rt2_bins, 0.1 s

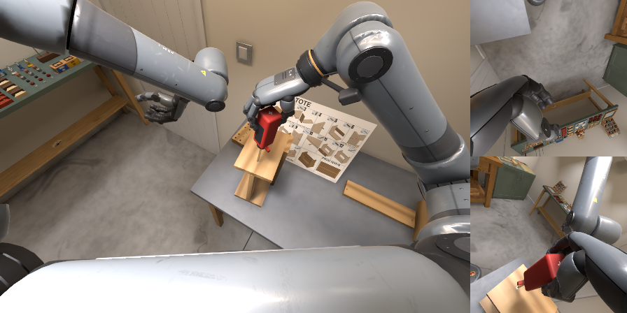R 410 -91 459, 1 1 -100, 17 99 1, 35, tips 7 20 122, 26 71 124, 6 71 124, -14 43 56. L 509 228 437, 10 99 0, -2 0 100, 40, tips 17 -19 124, 26 -75 125, 6 -75 124, -15 -76 121. Base. Head -2 58. Camera 116 -3 781, 53 -2 -84, -4 -100 0

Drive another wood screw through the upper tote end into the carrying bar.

0 128 128 128 128 128 128 201 128 128 128 128 128 128 128 128 128 128 128 128 128 128 128 128 128 128 149 128 128 128 128 128 128 128 128 128 128 128 128 128 128 128 128 128
